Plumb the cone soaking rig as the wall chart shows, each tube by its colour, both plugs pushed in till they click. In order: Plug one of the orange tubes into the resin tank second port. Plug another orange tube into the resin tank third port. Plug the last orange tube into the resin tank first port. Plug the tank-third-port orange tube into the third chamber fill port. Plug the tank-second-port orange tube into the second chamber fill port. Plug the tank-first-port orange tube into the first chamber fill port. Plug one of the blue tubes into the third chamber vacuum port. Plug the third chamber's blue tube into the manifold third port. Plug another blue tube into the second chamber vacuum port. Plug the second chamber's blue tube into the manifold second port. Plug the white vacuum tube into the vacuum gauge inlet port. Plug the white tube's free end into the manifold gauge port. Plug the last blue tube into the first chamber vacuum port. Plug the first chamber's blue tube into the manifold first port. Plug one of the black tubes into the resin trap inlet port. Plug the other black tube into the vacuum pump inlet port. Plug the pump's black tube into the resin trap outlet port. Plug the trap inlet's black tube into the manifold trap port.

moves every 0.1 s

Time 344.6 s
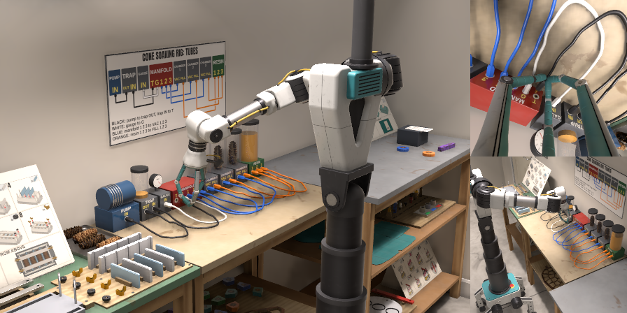C515 R463682780485598512437500422000t500488698i501502699m496501696e559583792

hold
hold
R495500498
R491501497
R490501498
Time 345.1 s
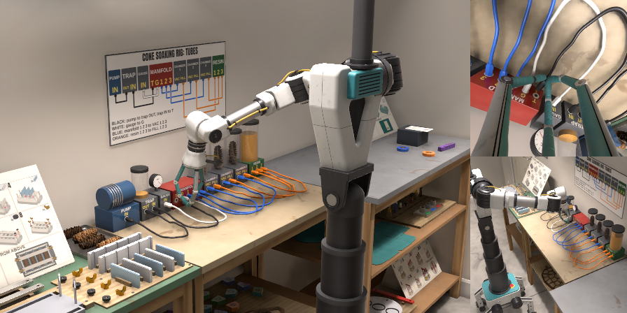C515 R462682780484598512437500422000t500488698i501502699m496501696e558583791

R492500500
R495499502
R496499502
R497499502
R497499501500499499500
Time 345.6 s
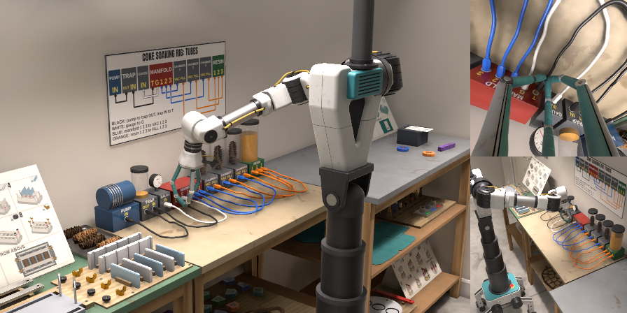C515 R459683781485598512437500422000t500488698i501502699m496501696e556583790

R499497502500497499500
R500495502500494499500
R500493504500492499500
R500493504500492499500
R498494505500494500500
